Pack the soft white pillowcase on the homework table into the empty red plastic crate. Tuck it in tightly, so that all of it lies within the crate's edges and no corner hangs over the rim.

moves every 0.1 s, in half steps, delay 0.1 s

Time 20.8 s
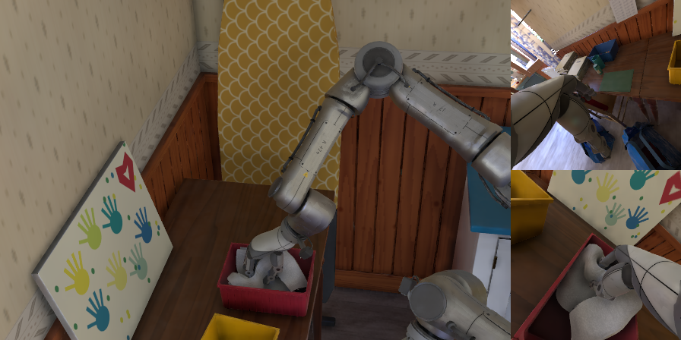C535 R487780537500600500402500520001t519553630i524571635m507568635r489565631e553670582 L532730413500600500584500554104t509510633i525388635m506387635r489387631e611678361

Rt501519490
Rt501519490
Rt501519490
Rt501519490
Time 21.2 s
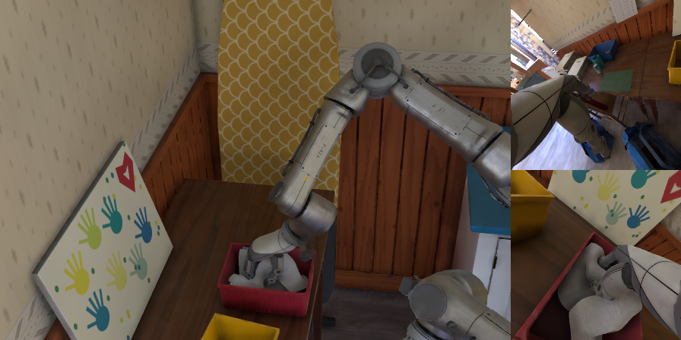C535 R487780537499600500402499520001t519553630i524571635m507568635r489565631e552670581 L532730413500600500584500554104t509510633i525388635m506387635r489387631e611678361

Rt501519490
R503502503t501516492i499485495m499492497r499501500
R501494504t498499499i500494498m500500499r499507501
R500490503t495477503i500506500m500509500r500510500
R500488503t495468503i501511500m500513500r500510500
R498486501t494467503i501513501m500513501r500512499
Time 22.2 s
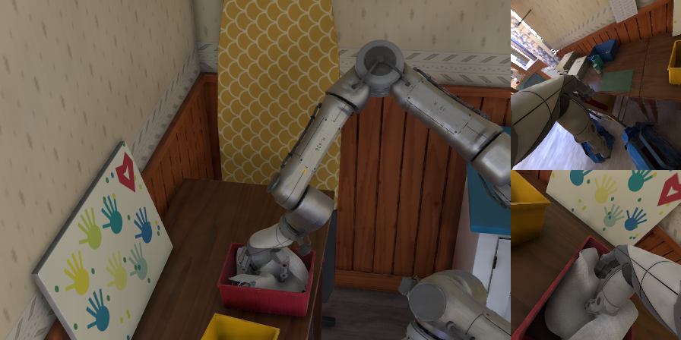C535 R486776538500600500402500520054t512513633i525584635m506582635r489583631e555670585 L532730413500600500584500554104t509510633i525388635m506387635r489387631e611678361

R503412500t501513500i500497500m500498500r500496500
R503400500t502525498i499492499m500495499r500495500
R503396500t503532494i499487497m500493498e524550543
R503404500t500499500i500502500m500502500r500503500e511526519
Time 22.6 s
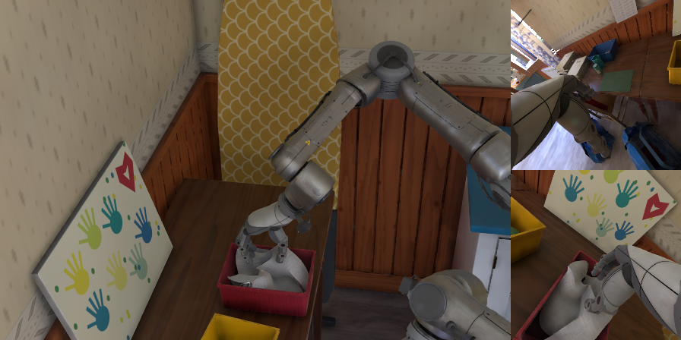C535 R486759538499600499402500520043t514521634i525580635m506580635r489579631e563680598 L532730413500600500584500554104t509510633i525388635m506387635r489387631e611678361

R506418500t498488502e505512509
R504440499i501508502e501502502
R503470500e497496497
hold
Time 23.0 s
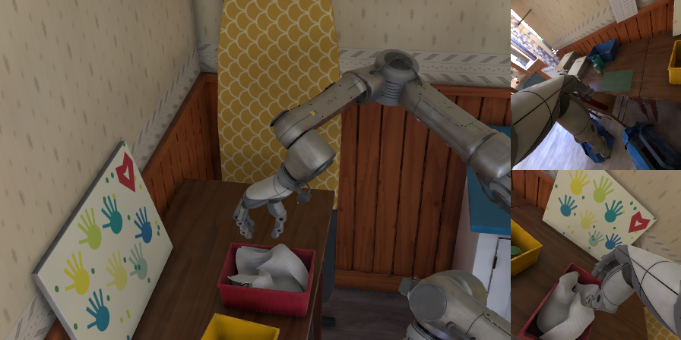C535 R486742538500600500402500520044t514522634i525581635m506581635r489582631e565686602 L532730413500600500584500554104t509510633i525388635m506387635r489387631e611678360

hold
hold
R513506502t501504500i500497500m500498500r500497500
R523518509t501506500i500495500m500496500r500495500
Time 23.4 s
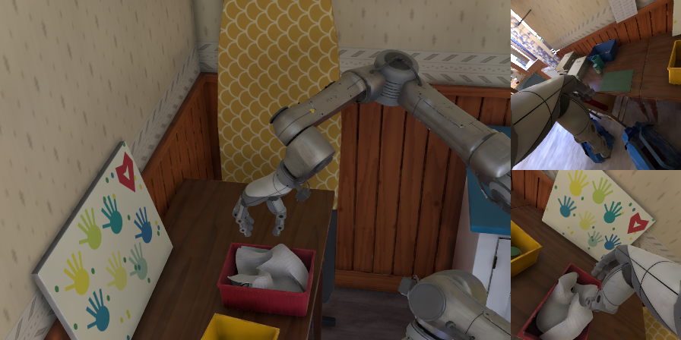C535 R486741538500600500402500520046t514520634i525582635m506582635r489582631e565686602 L532730413500600500584500554104t509510633i525388635m506387635r489387631e611678361

R540536516i500495500m500496500
R548552519t501504500i500495500m500496500r500495500
R540564516t501503500i500495500m500496500r500495500
R523568509t500503500m500496500
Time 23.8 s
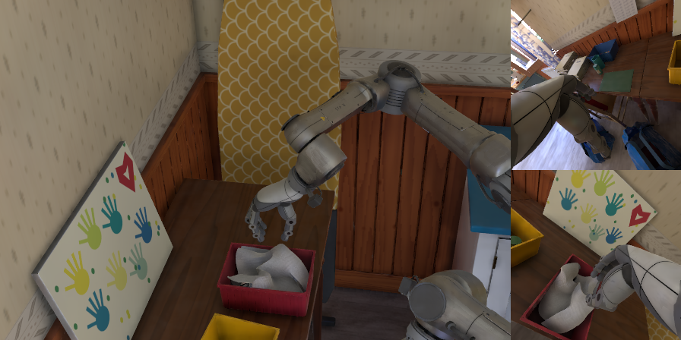C535 R493749541499600500402500520035t514526634i525576635m506577635r489577631e569696608 L532730413500600500584500554104t509510633i525388635m506387635r489387631e611678361

R511570504m500499500
R504568499t501509498i499495499m500498500e489482491
R503564497t500499500i500499500m500501500
R503560497t500504499i500497499m500498500r500496500
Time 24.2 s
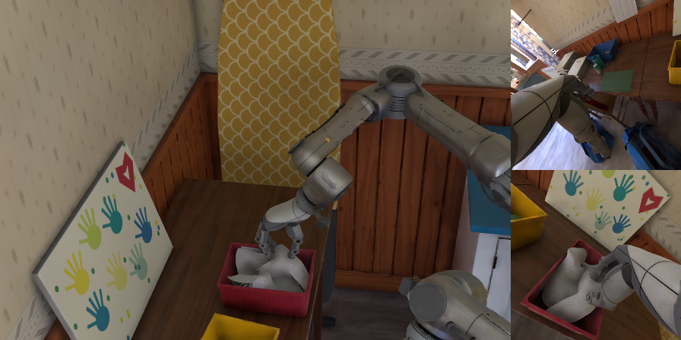C535 R496764542500600500402500520027t515530634i525571635m506574635r489573631e570698608 L532730413500600500584500554104t509510633i525388635m506387635r489387631e611678360

R502558499t499496501i501503500r500500501
R502554499i500504501r500501500
R502544499i500505501
R503534500t500498501i500504501r500502500
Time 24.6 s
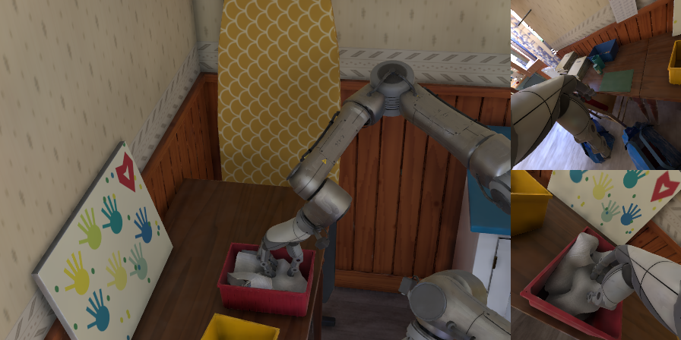C535 R496777541500600500402500520026t515530634i525571635m506572635r489572632e565694605 L532730413500600500584500554104t509510633i525388635m506387635r489387631e611678361

R504520502i501504501
R506510500
R504496502
R504474502i501505502m500500501e503478497
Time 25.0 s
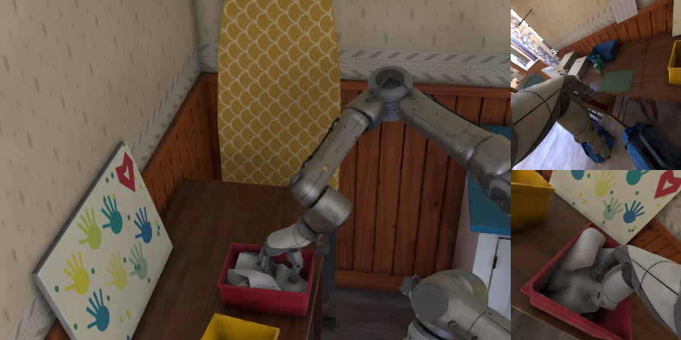C535 R496780541499600500402499520027t515529634i524571635m506573635r489573631e565698605 L532730413500600500584500554104t509510633i525388635m506387635r489387631e611678361

R504442502e515484505
R504410502e524504516
R506394500i500499500e524516519
R506392500t500501500i500497499r500499500
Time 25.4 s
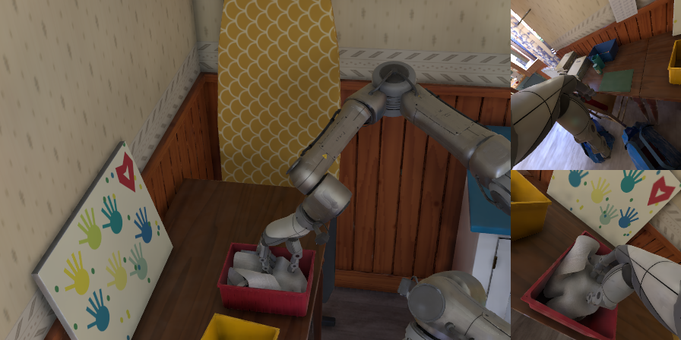C535 R496770541500600500402500520030t515528635i525576637m506573636r489574631e568696607 L532730413500600500584500554104t509510633i525388635m506387635r489387631e611678361

R503396500
R502400499m500500499
R504420499
R504444499
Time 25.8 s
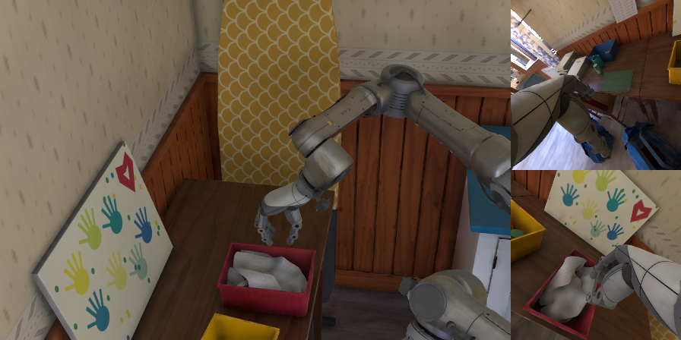C535 R496748541499600500402500520028t515529635i525573636m506573636r489573631e571698609 L532730413500600500584500554104t509510633i525388635m506387635r489387631e611678361

R503470500
R503488500
hold
hold
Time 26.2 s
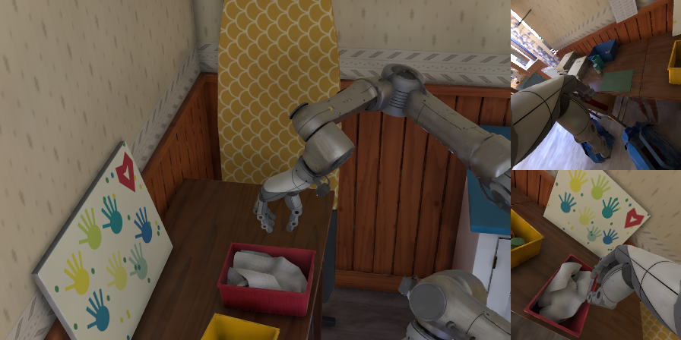C535 R496741541500600500402500520028t515529635i525573636m506573635r489573631e570697608 L532730413500600500584500554104t509510633i525388635m506387635r489387631e611678361

R491504492
R474512482
R453524467
R438536456
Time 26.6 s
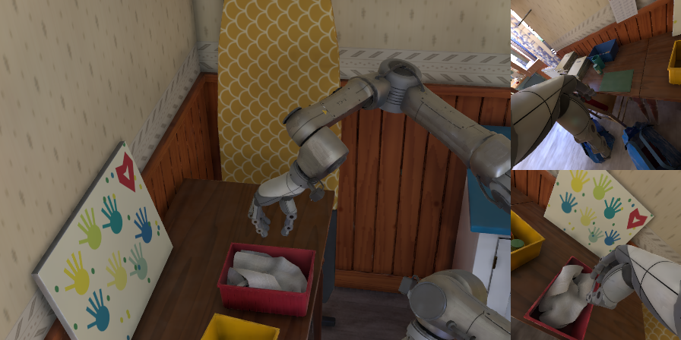C535 R492743538500600500402500520028t515529635i525573636m506573635r489573631e568693606 L532730413500600500584500554104t509510633i525388635m506387635r489387631e611678361

R441546459e452360396
R455558470e455402399
R476570484e459452422
R492576494e463482442
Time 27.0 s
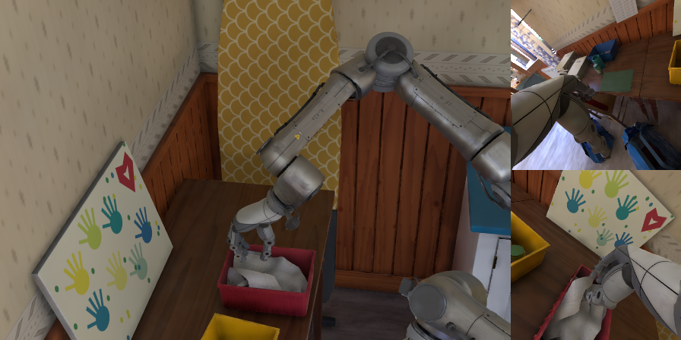C535 R480755531500600501402500520028t515529635i525573636m506573635r489573631e559668587 L532730413500600500584500554104t509510633i525388635m506387635r489387631e611678361

R502574499
R504572499
R504568499
R503562500
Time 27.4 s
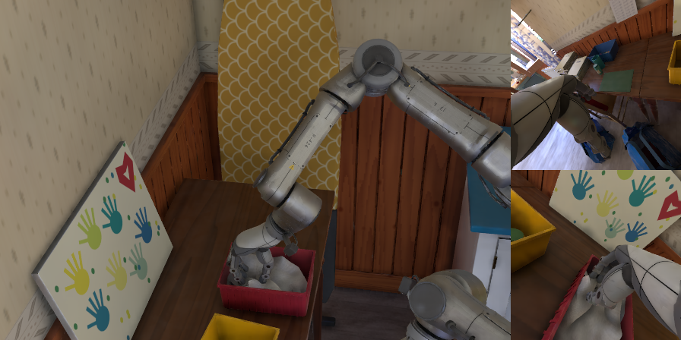C535 R479772531500600500402500520028t515529635i525573636m506573635r489573631e551665576 L532730413500600500584500554104t509510633i525388635m506387635r489387631e611678361

R503552500t500500499
R503540500
R503522500
R504510502i499499499
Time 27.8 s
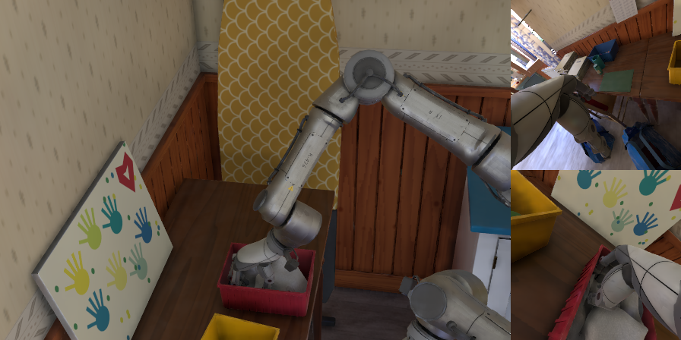C535 R479781530500600500402500520028t515530633i525574636m506573635r489573631e546667569 L532730413500600500584500554104t509510633i525388635m506387635r489387631e611678361

R501494502t500501500i499497499r500497500
R501474502t500505500i499494499m500498500r500495500
R503440500t500509498i500492498m500497499e526492536
R506408500t500510498m500497499e539490554
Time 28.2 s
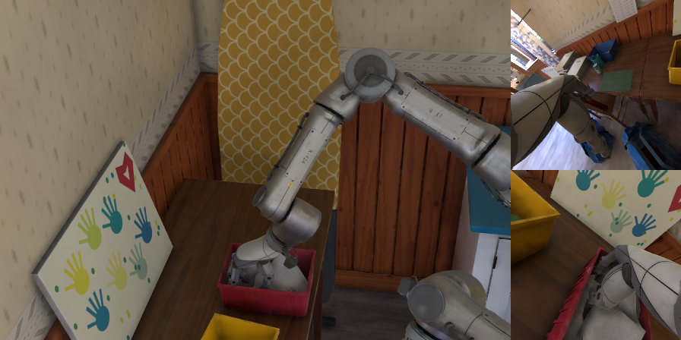C535 R479777531500600500402500520024t515531634i524570635m506573635r489569631e547666570 L531730413501600500584500554104t509510633i525388635m506387635r489387631e611678361

R506394500t500506499i500496500m500497500r500498500e541494557
R504392499t499499500i500500501m500499500r500498500e536502551
R503396500t498490502i500507502m500502501r500505500e531508545
R503402500r500506500e523510536
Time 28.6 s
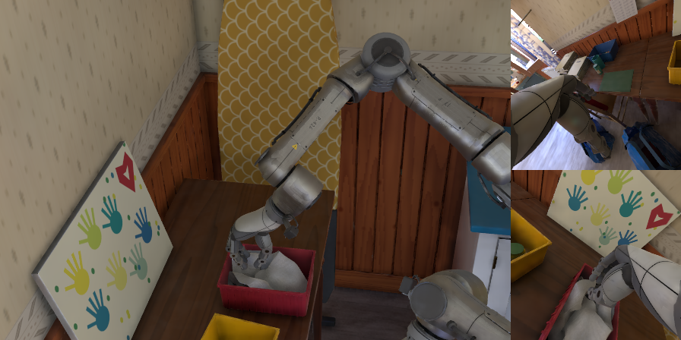C535 R480756530499600500402499520015t516537632i525566635m506570635r489567631e556666583 L532730413500600500584500554104t509510633i525388635m506387635r489387631e611678361

R504422499e514506519
R504446499e507502508
R503470500
hold
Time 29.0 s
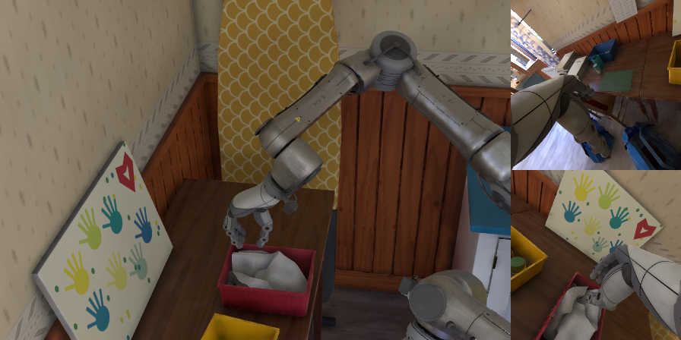C535 R480742530500600500402500520028t515529634i525573636m506572635r489573631e560668590 L532730413500600500584500554104t509510633i525388635m506387635r489387631e611678361

R503496500
hold
R506496500t500499500i500502500m500502500r500502500
R517490501t499495500i500505500m500506500r500506500
R531484502t499492500i500508500m500509500r500509500
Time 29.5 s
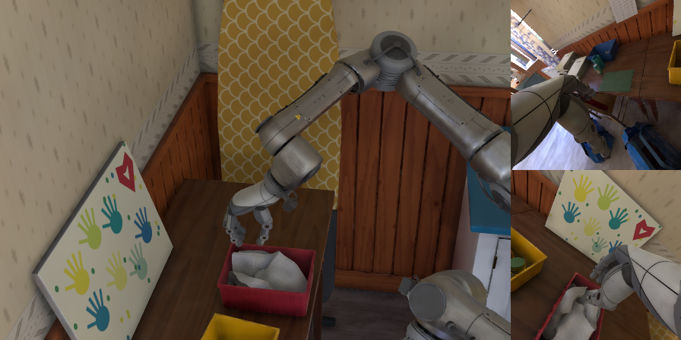C535 R480741531500600500402500520029t515528634i525574636m506573635r489574631e561669590 L532730413500600500584500554104t509510633i525388635m506387635r489387631e611678361

R554474504t498490500i500510500m500510500r500510500
R575466507t498489500i500511500m500511500r500511500
R587460507t498489500i500511500m500511500r500511500
R593458507t498489500i500511500m500511500r500511500e514574535
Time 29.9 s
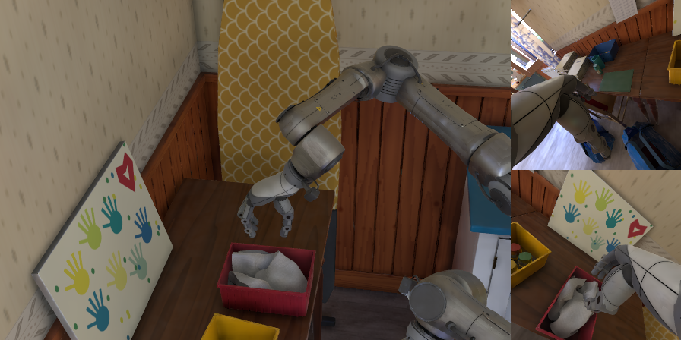C535 R492735531499600499402499520054t513516634i525586636m506586635r489587632e564682600 L532730413500600500584500554104t509510633i525388635m506387635r489387631e611678361

R593458507t498489500i500511500m500511500r500511500
R593458507t498489500i500511500m500511500r500511500
R590458507t499491500i500509500m500509500r500509500
R585462506
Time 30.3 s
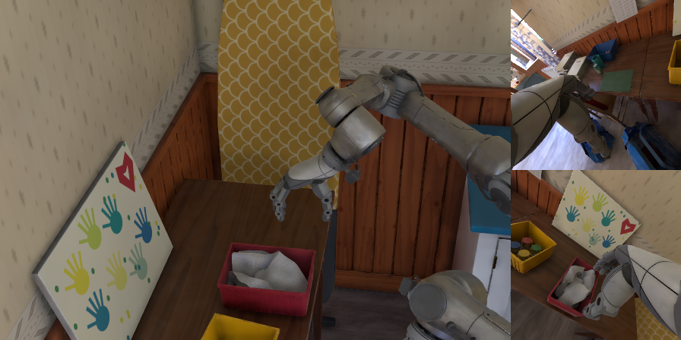C535 R511726533498600499402499520082t511502634i525600636m506600636r489601632e567697606 L532730413500600500584500554104t509510633i525388635m506387635r489387631e611678360

R565470505
R542480503e506490500
R521490500
hold
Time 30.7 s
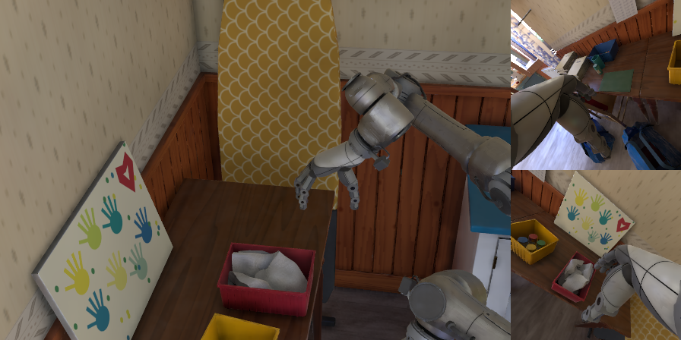C535 R523721534499600500402499521089t510499634i525604636m506604635r489604632e569701608 L532730413500600500584500554104t509510633i525388635m506387635r489387631e611678361

hold
R503498500
hold
hold
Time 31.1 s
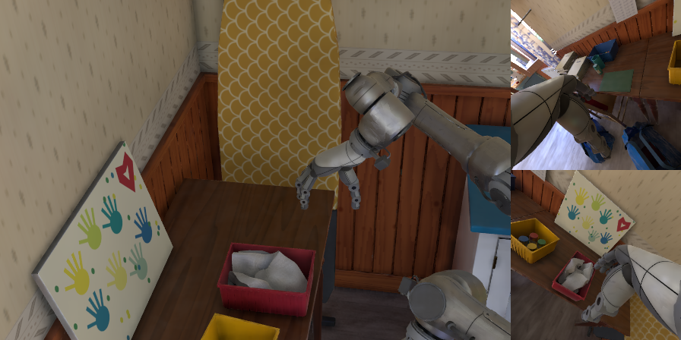C535 R523721534500600500402500520089t510499634i525604636m506604635r489604632e569700608 L532730413500600500584500554104t509510633i525388635m506387635r489387631e611678361

hold
hold
hold
hold
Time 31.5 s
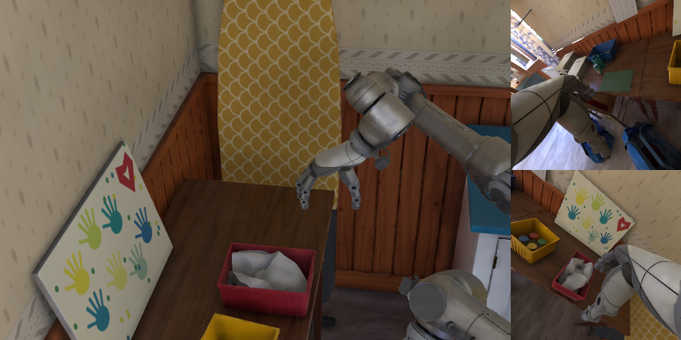C535 R523721534500600500402500520089t510499634i525604636m506604635r489604632e569700608 L532730413500600500584500554104t509510633i525388635m506387635r489387631e611678361

hold
hold
hold
hold
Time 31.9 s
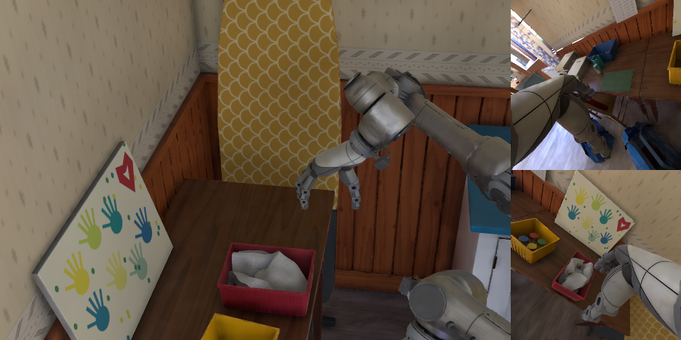C535 R523721534500600500402500520089t510499634i525604636m506604635r489604632e569700608 L532730413500600500584500554104t509510633i525388635m506387635r489387631e611678361

done
